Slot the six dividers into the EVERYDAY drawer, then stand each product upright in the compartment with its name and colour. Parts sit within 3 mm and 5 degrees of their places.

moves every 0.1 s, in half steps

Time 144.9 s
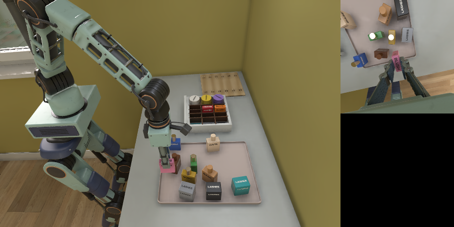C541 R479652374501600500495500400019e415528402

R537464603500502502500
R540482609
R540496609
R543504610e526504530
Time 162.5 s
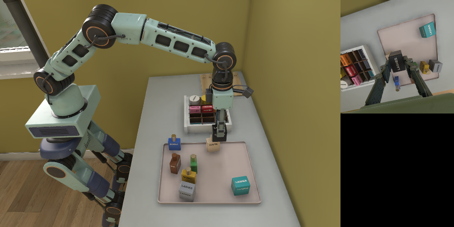C541 R529645402501600500494500400039e445550411

R531502614
R531502614
R528502611
R528502609
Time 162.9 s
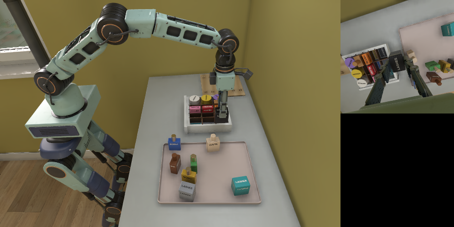C541 R536646427500600500494500400039e451553423

R525502591
R517502560
R507500529502498500500
hold
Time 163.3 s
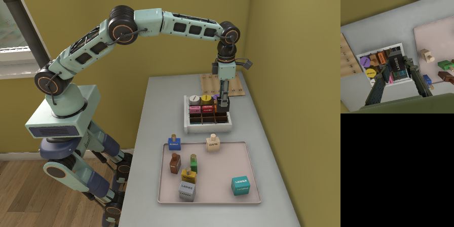C541 R540646442500600500494500400039e454557431

hold
hold
R502530500
R504558499
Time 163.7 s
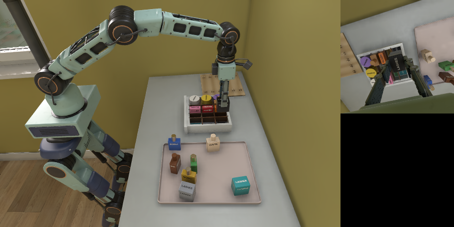C541 R540648442501600500494500400039e455558431

R504572499
R500566500
R498556500
R500546500
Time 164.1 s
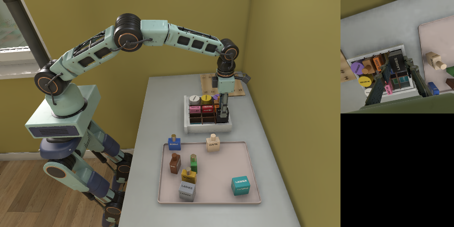C541 R540663442500600500494500400039e458564430

R502540500
R500534500
R500518500
hold
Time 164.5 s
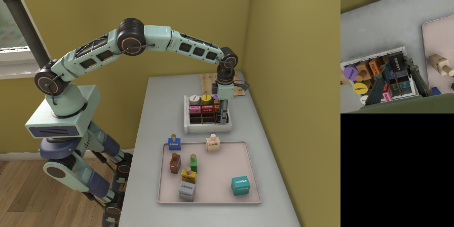C541 R540670442500600500494500400039e459567431

R500500500
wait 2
R500504500
R498506500500500500510
R500506500
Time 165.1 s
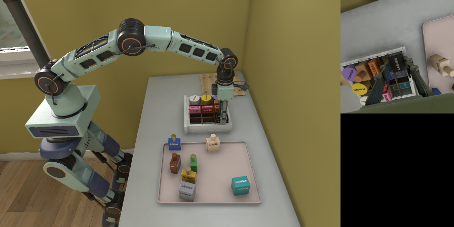C541 R540671442500600500494500400040e459567431

R500502500
hold
R500494500
R500474498
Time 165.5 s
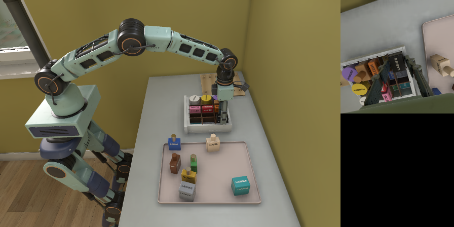C541 R540671442500600500494500400050e459567431

R501450492
R499438464500498498500
R500444433501498496504e478466457
R500464400501496494500e479476441
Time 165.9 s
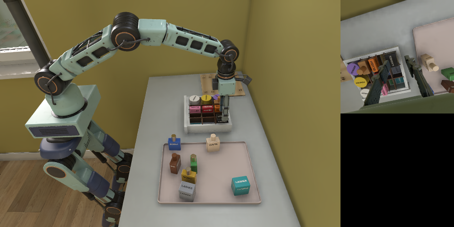C541 R540659434502600500495501400050e455561426

R502484386501494494500e481488438
R502496378499494494500e483498438
R500500380499494492500
R500502378501492492500
